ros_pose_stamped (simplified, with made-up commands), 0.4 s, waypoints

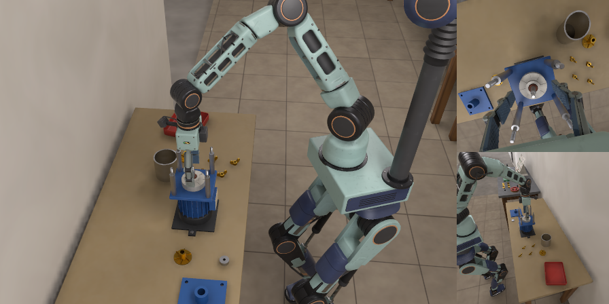R 490 -71 206, -1 0 -100, -34 -94 1, 92. Base. Camera 649 969 1212, -19 -72 -66, -97 25 0
pose: {position: {x: 0.4904, y: -0.0714, z: 0.2064}, orientation: {x: 0.985, y: -0.174, z: -0.007, w: 0.002}}
gripper: {position: 0.0922}
base: {forward: 0.0000, left: 0.0000, turn_left: 0.000}

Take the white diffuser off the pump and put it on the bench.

pose: {position: {x: 0.4903, y: -0.0711, z: 0.1748}, orientation: {x: 0.985, y: -0.174, z: -0.001, w: 0.002}}
gripper: {position: 0.0582}
base: {forward: 0.0000, left: 0.0002, turn_left: 0.000}
